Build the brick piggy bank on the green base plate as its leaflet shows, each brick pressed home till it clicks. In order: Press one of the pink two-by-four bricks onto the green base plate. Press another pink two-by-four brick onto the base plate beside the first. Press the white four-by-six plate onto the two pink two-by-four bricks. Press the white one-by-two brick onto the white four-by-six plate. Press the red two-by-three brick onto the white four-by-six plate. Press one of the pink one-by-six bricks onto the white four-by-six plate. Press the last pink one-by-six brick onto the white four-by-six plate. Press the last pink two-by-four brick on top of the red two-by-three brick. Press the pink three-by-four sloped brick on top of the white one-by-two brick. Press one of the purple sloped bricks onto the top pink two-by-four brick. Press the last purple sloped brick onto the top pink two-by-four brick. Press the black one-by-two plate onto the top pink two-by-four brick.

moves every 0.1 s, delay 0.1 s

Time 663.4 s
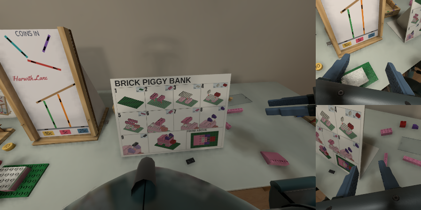C543 R589558309446564554571500571041e629548210 L381558272544564563582500442073e400504177 E495543

B505490500
B503493499
B502495500
hold
hold
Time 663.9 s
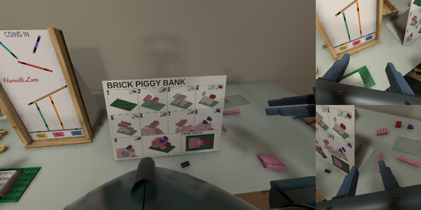C543 R589558309446564554571500571041e629548210 L381558272544564563582500442073e400504178 E495543

hold
hold
hold
R500502512500503500511
R499505526500507500500
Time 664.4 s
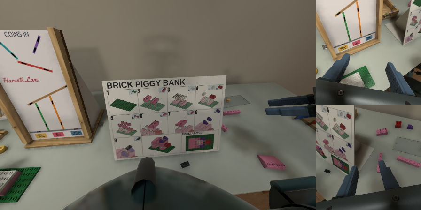C543 R589558310446564554571500570041e629548210 L381558272544564563582500442073e400504178 E495543

R499508541501511501500
R501508550501514501500
R504508555501515501500
R507507557501516500500
R510506557501516500500
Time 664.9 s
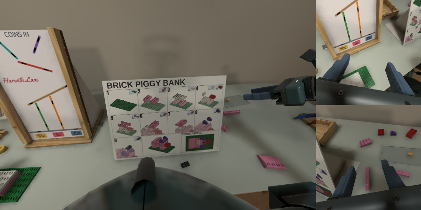C543 R590562334459563565585501553052e634542226 L381558272544564563582500442073e400504178 E495543

R511504557502516500500
R513504558502517500500
R514504557502517500500
R515504558501517500500
R516504557501516500500e489499548
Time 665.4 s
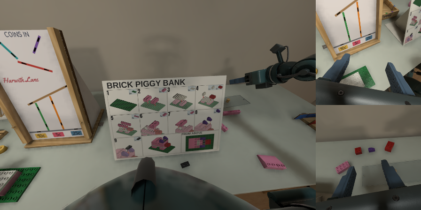C543 R597564364480562576597500526052e635540251 L381558272544564563582500442073e400504178 E495543

R516507556501517500500e486498547 Le500497500
R516511555501517500500e482500546
R515517553501517500500e481504545
R515524550501517500500e477505543
R514532542501516499500e476507538
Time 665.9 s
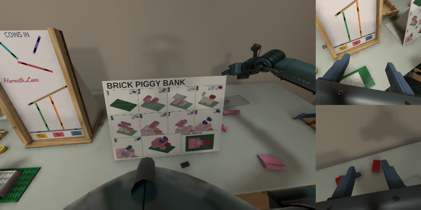C543 R605571393503562579600501496052e627540276 L381558272544564563582500442073e400504178 E495543

R512539534501516499500
R509545525501516500500
R507545515501514500500
R505536506501510499500
R503525501501507499500
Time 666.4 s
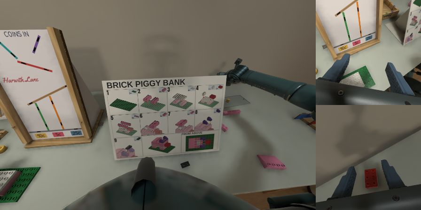C543 R610591407524561576595500470052e615547292 L381558272544564563582500442073e400504178 E495543

R501512500
R500504500
hold
hold
R501504506500500500493
R501508512
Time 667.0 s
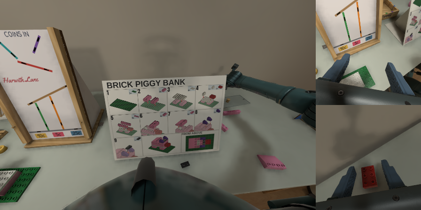C543 R610596407528560575594500466052e613550294 L381558272544564563582500442073e400504178 E495543

R499514513499500501500
R500518510
R500518505
R500515501
R500508500
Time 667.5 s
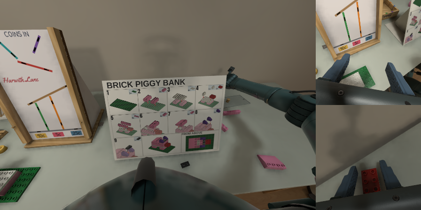C543 R610603412527561575594500466045e607554299 L381558272544564563582500442073e400504178 E495543

hold
hold
R500500500500500500460
R500500500500500500460
R500500500500500500460
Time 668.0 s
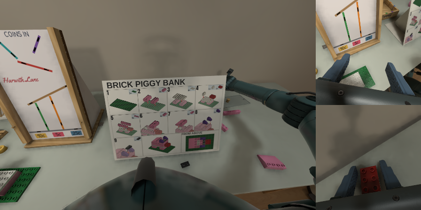C543 R610605412527561575594500465043e606555299 L381558272544564563582500442073e400504178 E495543

R500500500500500500466
hold
hold
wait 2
R500488500
R500476500
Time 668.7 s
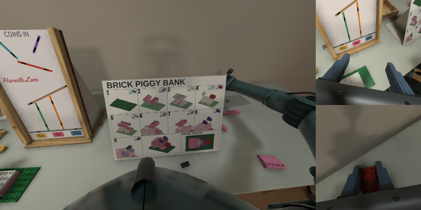C543 R610605412527561575594500465030e606555299 L381558272544564563582500442073e400504178 E495543

R500462501e506481499
R501455501
R500450500500500499500
R500449499
R500446499
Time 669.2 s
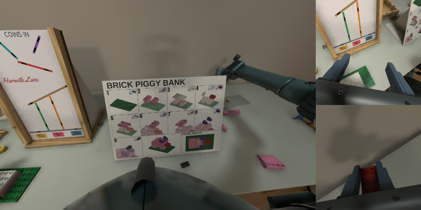C543 R610583412527560575594500466030e610546298 L381558272544564563582500442073e400504178 E495543

R501447499500501500500
R500448497
R499448495
R498451487
R496455479e510482489
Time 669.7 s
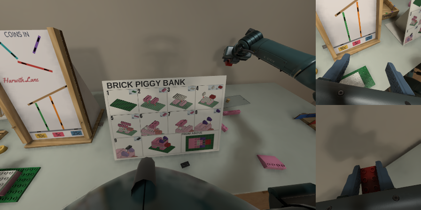C543 R610555409527561575594500465030e611536297 L381558272544564563582500442073e400504178 E495543

R494463473e514485483
R494470473500500499500
R495478478
R496485485500500500500
R498493492
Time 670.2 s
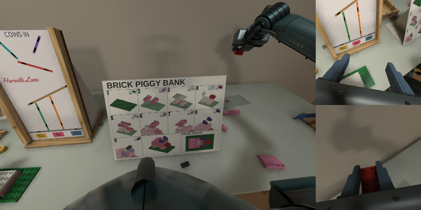C543 R607539397528560575594500465030e617530290 L381558272544564563582500442073e400504178 E495543

hold
hold
hold
B498501504
B491503515
B481505531
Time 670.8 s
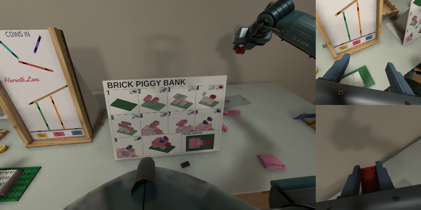C543 R606538395527561575594500465030e618529288 L381558272544564563582500442073e400504178 E495543

B472507547
B464508559
B459509568
B457510571
B458510570
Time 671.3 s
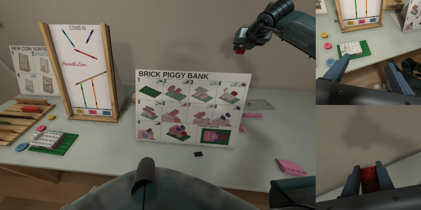C543 R606538396528560575594500465030e620529288 L381558272544564563582500442073e399504183 E495543

B462509565
B467508556
B474506544
B484504528
B493502513
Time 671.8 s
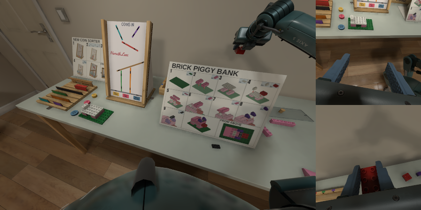C543 R606537396528560575594500465030e618529289 L381558272544564563582500442073e400504180 E495543

hold
hold
hold
hold
hold
R498493490
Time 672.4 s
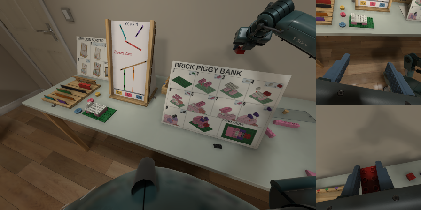C543 R606538396528560575594500465030e617529289 L381558272544564563582500442073e400504178 E495543

R495484480500499500500
R486476470500496500500
R476476467498493500500
R463480470498491501500
R453486476498489501500
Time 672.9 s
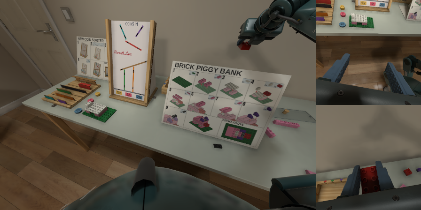C543 R600530384523561576596500471030e621528283 L381558272544564563582500442073e400504178 E495543

R445493484497488500500
R441498491497488500500e487490514
R439503496498488501500
R441505499498488501500
R441507499498488500500
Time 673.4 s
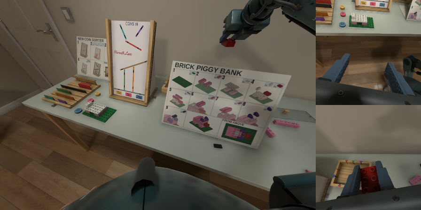C543 R572526377507564577600500491030e617524288 L381558272544564563582500442073e400504178 E495543

R440508498498488500500
R441508497499488501500
R441508497499488501500e477495518
R442508496499488500500
R442508495499488500500
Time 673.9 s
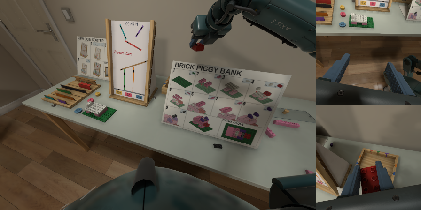C543 R541530376490566575599500513030e605522299 L381558272544564563582500442073e400504178 E495543

R442509495499487500500
R443508495500488500500
R443508493500488500500
R443509493500488501500e468499514
R443509493500488501500
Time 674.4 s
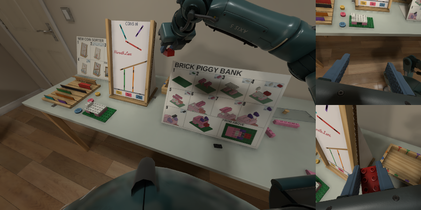C543 R510534374475567570594499534030e589521308 L381558272544564563582500442073e400504178 E495543

R443509493500488500500
R443509492500488500500
R443510492501488501500
R443511491501488501500
R444513491501488501500
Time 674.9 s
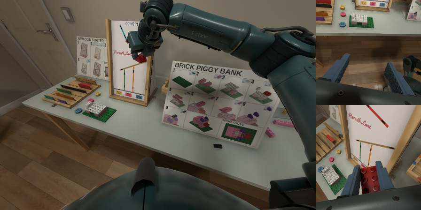C543 R479539371460567563584500554030e570523315 L381558272544564563582500442073e400504178 E495543

R446517490501488501500
R447520489501488501500
R448525488501488502500
R451528487501488502500
R456533486501488502500
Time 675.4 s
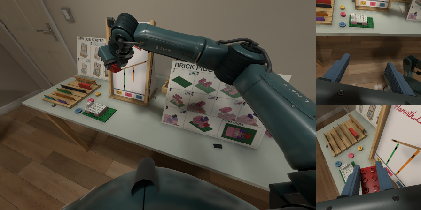C543 R450549366446565553570500571030e550529316 L381558272544564563582500442073e400504178 E495543

R459537485502488502500
R465543484502488502500
R472546484501488502500
R479548484501488502500e491527497
R485550484501489502500
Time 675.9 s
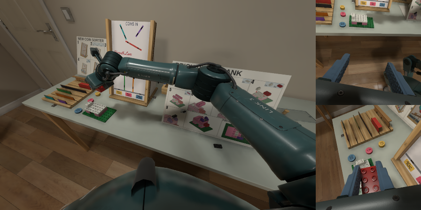C543 R429570359434562541553500585030e538542315 L381558272544564563582500442073e400504178 E495543

R491545486501491502500
R496537490500493502500
R499527494
R500518498500498500500
R500510499
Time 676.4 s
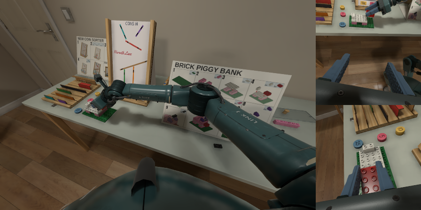C543 R425592353427560532540500592030e536555313 L381558272544564563582500442073e400504178 E495543

R500506500
hold
hold
hold
hold
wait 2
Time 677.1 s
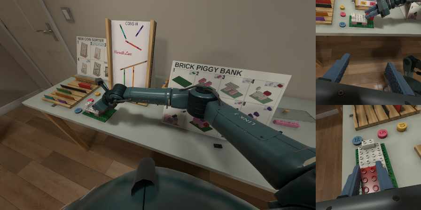C543 R425595353427560531539500592030e536556313 L381558272544564563582500442073e400504178 E495543

R501499501
hold
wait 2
R499503503
R498505506499501499500
R498505504
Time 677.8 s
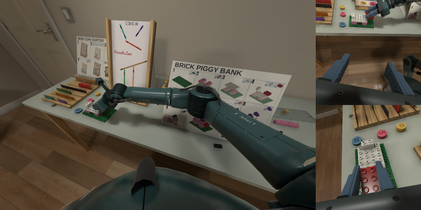C543 R425595353427560531539499592030e536556313 L381558272544564563582500442073e400504178 E495543

R499504502
R500504500
R500503500
R500503500
R500503500
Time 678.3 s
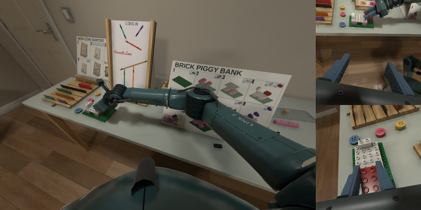C543 R424597355427561531540500592030e535557312 L381558272544564563582500442073e400504178 E495543

hold
hold
R500501499
hold
hold
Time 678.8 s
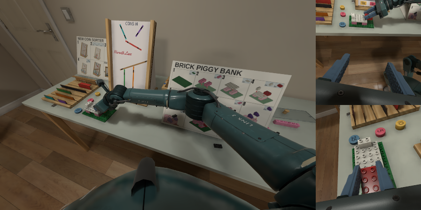C543 R424598354427561532540500592030e535558312 L381558272544564563582500442073e400504178 E495543

hold
R500502500
R500503500
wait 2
R500505500
R501506500500500499500
R501507500
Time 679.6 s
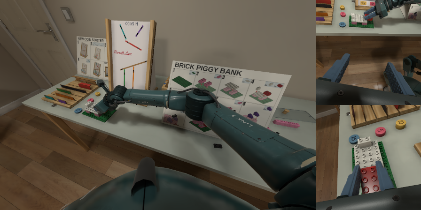C543 R424599355427561532540500592030e534558312 L381558272544564563582500442073e400504178 E495543

R501508500499501498500
R501509500
R501508500
R501505500499500499500
R500502500499500500500
R500501499
R500501499500500500511
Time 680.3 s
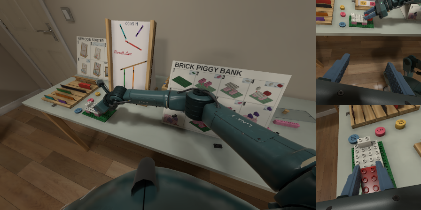C543 R424598355427561532540500592030e534558312 L381558272544564563582500442073e400504178 E495543

hold
hold
hold
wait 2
R500489501
R500476501
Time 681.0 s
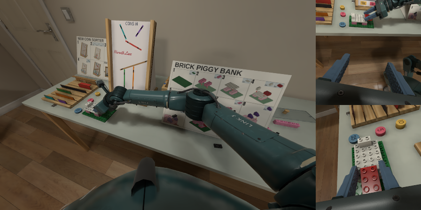C543 R424599354428561532540499592041e535558312 L381558272544564563582500442073e400504178 E495543

R501462500
R502456500
R504450500
R507450498
R512448496
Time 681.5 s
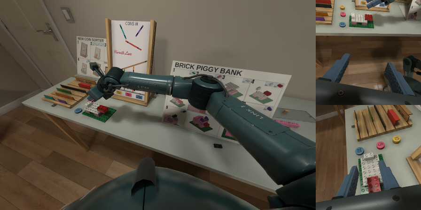C543 R426576354427561532540500592041e537548314 L381558272544564563582500442073e400504178 E495543

R517451494
R525456491e526471505
R532464487e532477505
R541475484e542486504
R546487481
